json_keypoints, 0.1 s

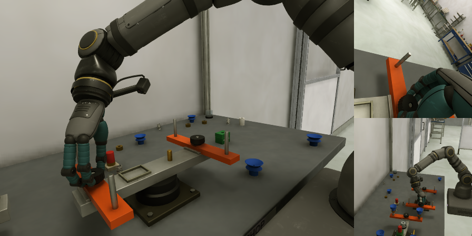R 368 304 95, 0 -1 -100, -68 73 -1, 24, tips 13 21 104, 18 58 105, 3 58 105. Base. Camera 58 380 247, 76 -61 -23, -63 -77 -6
{"arm": {"points": [367.8, 304.8, 215.4, 383.1, 287.8, 95.6, 353.3, 320.0, 95.2], "thumb": [12.9, 21.4, 104.1], "index": [17.6, 57.6, 104.7], "middle": [3.1, 57.9, 105.0]}, "base": [0.0, 0.0, 0.000]}

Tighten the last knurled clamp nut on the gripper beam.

{"arm": {"points": [367.3, 305.1, 215.9, 369.3, 290.5, 95.9, 365.6, 319.4, 95.9], "thumb": [13.6, 32.1, 102.1], "index": [17.7, 53.1, 104.0], "middle": [3.2, 54.3, 104.0]}}
